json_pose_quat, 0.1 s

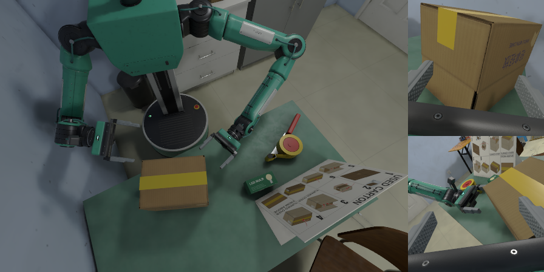R 540 -85 1079, 29 94 -19, 88 -34 -33, 110. L 595 182 913, 54 -84 -1, -84 -54 0, 110. Base. Camera 831 119 1658, -41 6 -91, 21 98 -3
{"right": {"position": [0.540, -0.085, 1.079], "rotation": [0.459, -0.689, -0.349, -0.440], "gripper": 0.110}, "left": {"position": [0.595, 0.182, 0.913], "rotation": [0.335, 0.624, -0.342, 0.618], "gripper": 0.110}, "base": [0.000, 0.000, 0.000]}

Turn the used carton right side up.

{"right": {"position": [0.546, -0.093, 1.037], "rotation": [0.411, -0.686, -0.330, -0.501]}}
